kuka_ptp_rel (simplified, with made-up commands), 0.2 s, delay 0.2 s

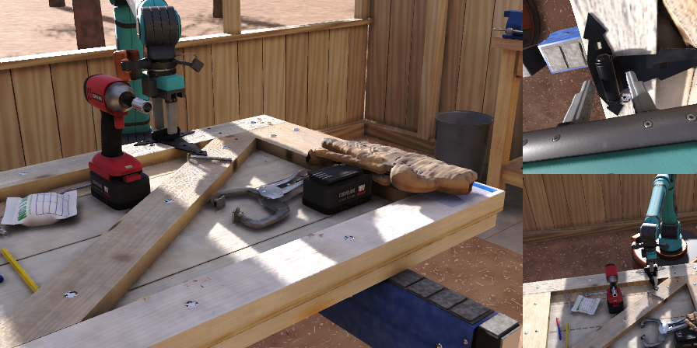R joints 20 16 85 0 79 69, 775 -256 911, 0 0 -100, 100 3 0, 45. Camera 1966 -897 1292, -74 57 -35, 61 79 -2

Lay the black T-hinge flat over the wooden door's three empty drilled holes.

; hold
